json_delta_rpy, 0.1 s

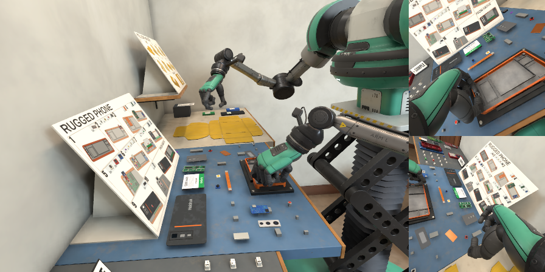R 467 -203 168, -11 11 -99, 74 67 -1, 22, tips 16 21 106, 17 73 107, 6 44 75, -10 40 66, -21 39 59. L 348 103 17, -1 -15 -99, -100 5 0, 2, tips 18 -34 106, 18 -57 108, 7 -44 66, -10 -41 59, -22 -41 54. Base. Camera 500 627 349, 2 -95 -32, -100 0 -8

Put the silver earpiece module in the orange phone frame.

{"left": {"grip": 0.05, "thumb": {"thumb_x": 0.0, "thumb_y": 1.0, "thumb_z": -0.2}, "index": {"index_x": 0.0, "index_y": -1.1, "index_z": 0.1}}}
